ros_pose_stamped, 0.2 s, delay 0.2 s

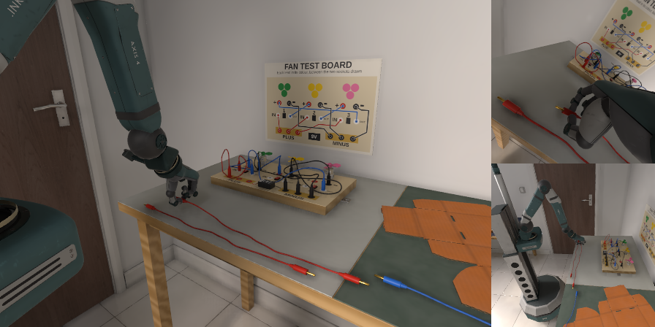R 502 -28 26, 6 16 -98, 94 -34 0, 0, tips 17 36 106, 23 55 107, 6 44 66. Base. Camera -124 -415 364, 90 30 -31, 31 -95 -3
pose: {position: {x: 0.5016, y: -0.0280, z: 0.0262}, orientation: {x: -0.815, y: -0.573, z: -0.071, w: 0.051}}
gripper: {position: 0.0000}
thumb: {thumb_x: 0.0170, thumb_y: 0.0364, thumb_z: 0.1055}
index: {index_x: 0.0225, index_y: 0.0551, index_z: 0.1073}
middle: {middle_x: 0.0063, middle_y: 0.0436, middle_z: 0.0659}
base: {forward: 0.0000, left: 0.0000, turn_left: 0.000}

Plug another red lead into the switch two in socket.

pose: {position: {x: 0.5018, y: -0.0279, z: 0.0353}, orientation: {x: -0.815, y: -0.573, z: -0.070, w: 0.051}}
thumb: {thumb_x: 0.0203, thumb_y: 0.0494, thumb_z: 0.0984}
index: {index_x: 0.0211, index_y: 0.0436, index_z: 0.1004}
middle: {middle_x: 0.0063, middle_y: 0.0441, middle_z: 0.0632}
base: {forward: 0.0001, left: 0.0000, turn_left: 0.000}
